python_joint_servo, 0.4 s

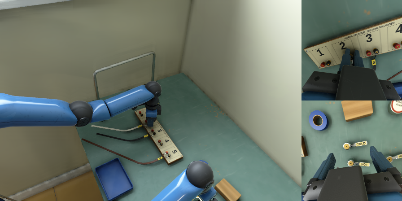R joints 8 23 102 0 -108 -2, 596 -288 94, 29 -4 -96, -10 -100 1, 94. L joints -9 51 43 0 -94 -31, 697 118 37, 0 0 -100, -65 -76 0, 12. Torso joints 609. Camera 209 -399 888, 49 52 -70, 76 -64 5
right.servo_j([0.141, 0.400, 1.788, 0.003, -1.888, -0.042])
right.gripper.move(0.094)
left.servo_j([-0.158, 0.893, 0.748, -0.001, -1.643, -0.544])
left.gripper.move(0.012)
torso.move(0.609)

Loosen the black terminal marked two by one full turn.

left.servo_j([-0.160, 0.878, 0.777, -0.001, -1.654, -0.750])
left.gripper.move(0.026)
